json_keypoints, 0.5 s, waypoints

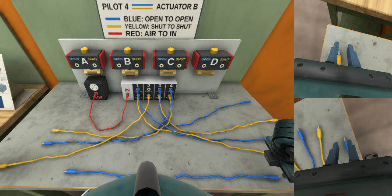R 244 -438 66, -7 -50 -86, -99 14 -1, 23. L 272 575 59, -2 50 -87, 100 1 -1, 23. Base. Head 0 42. Camera 113 0 492, 74 0 -67, 0 -100 0
{"right": {"points": [252.0, -378.1, 169.1, 265.0, -441.2, 65.6, 222.8, -435.1, 65.4]}, "left": {"points": [273.8, 515.0, 163.6, 293.1, 574.8, 59.2, 250.6, 574.3, 59.7]}, "base": [0.0, 0.0, 0.000], "head": [0.001, 0.734]}

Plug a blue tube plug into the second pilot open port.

{"right": {"points": [249.1, -373.1, 118.6, 261.7, -436.4, 15.0, 216.8, -428.8, 14.9]}, "base": [0.2, 0.0, 0.000], "head": [0.002, 0.733]}
